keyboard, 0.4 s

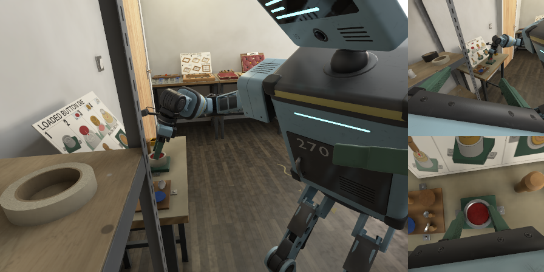R -199 385 742, -39 92 -9, -21 1 98, 55. L 175 135 227, -74 16 66, 65 42 63, 110. Base. Camera 449, -2 40 92, 100 5 0

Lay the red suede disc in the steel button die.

R> w1 z7
